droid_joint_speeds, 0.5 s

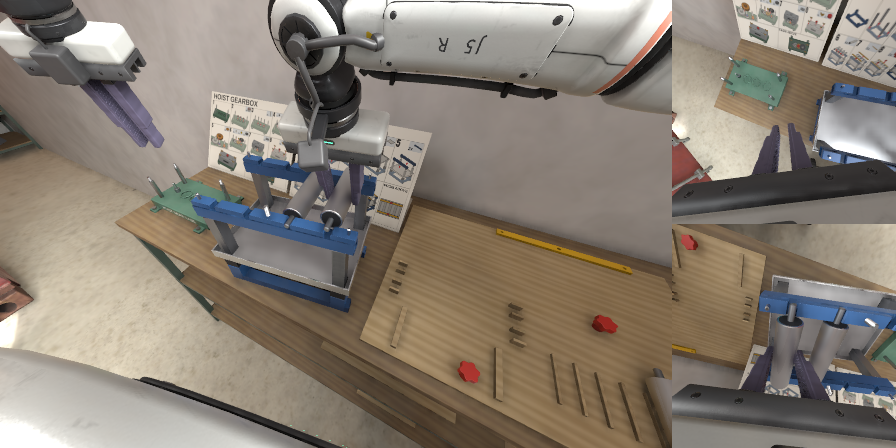R joints 114 -5 -92 80 -87 89 -93, 469 97 275, 35 -1 -94, 5 100 0, 39. L joints 128 73 -96 98 -89 108 -141, 445 464 346, 26 15 -96, 31 -95 -7, 16. Torso joints 398. Base. Head 15 45. Camera 148 22 529, 68 19 -71, 27 -96 0

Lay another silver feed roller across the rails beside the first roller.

[-0.04, 0.01, -0.04, 0.06, -0.05, -0.05, 0.05, 0.77, 0.00, 0.00, 0.00, 0.00, 0.00, 0.00, 0.00, 0.88, 0.000, 0.000, 0.000, 0.000, 0.00, 0.00]
